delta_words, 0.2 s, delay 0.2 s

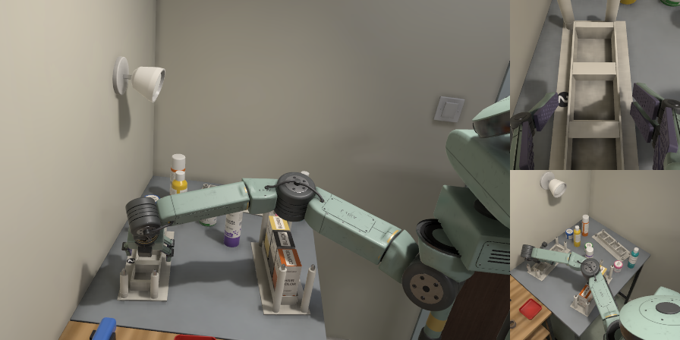R -202 757 1005, -5 82 57, 100 0 10, 93. Base. Camera 800, 5 43 90, 99 -11 0

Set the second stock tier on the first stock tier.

R left 1 down 11 away 5 tipaway 0 close 35 B500500500
